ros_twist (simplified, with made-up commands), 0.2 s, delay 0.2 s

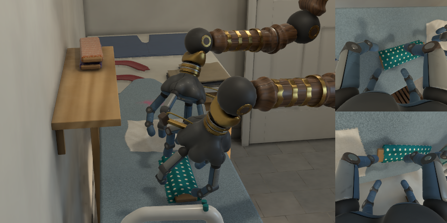R 701 39 960, 35 42 -84, 46 70 54, 100, tips 0 -60 179, 60 0 178, 0 60 179, -60 0 179. L 701 245 959, 34 -43 -84, 46 -70 54, 100, tips 0 60 179, 60 0 179, 0 -59 179, -60 0 178. Base. Camera 866 1304 1563, -11 -92 -38, -99 13 -1

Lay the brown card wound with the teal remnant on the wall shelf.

right_twist: {linear: {x: -0.019, y: 0.006, z: -0.025}, angular: {x: -0.15, y: -0.58, z: 0.17}}
right_gripper: {position: 0.100}
right_thumb: {thumb_x: 0.000, thumb_y: 0.000, thumb_z: 0.000}
right_index: {index_x: 0.000, index_y: 0.000, index_z: 0.000}
right_middle: {middle_x: 0.000, middle_y: 0.000, middle_z: 0.000}
right_ring: {ring_x: 0.000, ring_y: 0.000, ring_z: 0.000}
left_twist: {linear: {x: -0.015, y: -0.007, z: -0.030}, angular: {x: 0.12, y: -0.62, z: -0.20}}
left_gripper: {position: 0.100}
left_thumb: {thumb_x: 0.000, thumb_y: 0.000, thumb_z: 0.000}
left_index: {index_x: 0.000, index_y: 0.000, index_z: 0.000}
left_middle: {middle_x: 0.000, middle_y: 0.000, middle_z: 0.000}
left_ring: {ring_x: 0.000, ring_y: 0.000, ring_z: 0.000}
cmd_vel: {linear: {x: 0.000, y: 0.000}, angular: {z: 0.00}}
